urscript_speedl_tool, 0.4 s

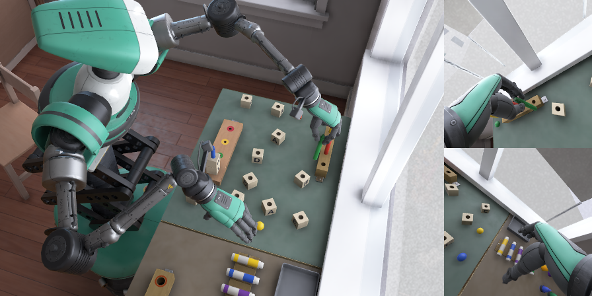R 27 983 557, 0 100 0, 95 0 -31, 96, tips 15 -12 123, 21 106 124, 4 106 125, -13 107 122, -28 104 102. L 303 998 849, 0 100 0, -97 0 26, 6, tips 15 -36 124, 24 -57 126, 6 -57 125, -10 -41 61, -21 -40 55. Base. Camera 1157, 1 78 63, 100 -1 0

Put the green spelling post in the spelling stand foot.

speedl(in_tool([0.000, 0.000, 0.000, 0.00, 0.00, 0.00]), a=5) # right
rq_move(0) # right
set_thumb([0.000, 0.000, 0.000]) # right
set_index([0.000, 0.000, 0.000]) # right
set_middle([0.000, 0.000, 0.000]) # right
set_ring([0.000, 0.000, 0.000]) # right
set_little([0.000, 0.000, 0.000]) # right
speedl(in_tool([0.013, 0.225, -0.011, 0.00, 0.00, -0.58]), a=5) # left
rq_move(255) # left
set_thumb([0.000, 0.000, 0.000]) # left
set_index([0.000, 0.000, 0.000]) # left
set_middle([0.000, 0.000, 0.000]) # left
set_ring([0.000, 0.000, 0.000]) # left
set_little([0.000, 0.000, 0.000]) # left
set_base([0.000, 0.000, 0.000])
